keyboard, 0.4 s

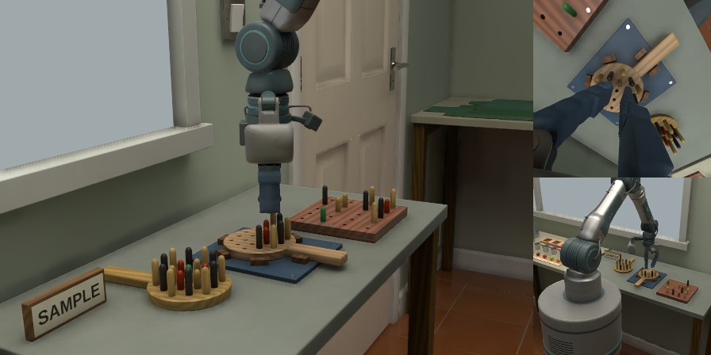R 0 295 990, 0 100 -1, 0 -1 -100, 16. Base. Camera 1200, 0 25 97, 100 2 0

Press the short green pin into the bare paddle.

> d51 f2 w66 e5
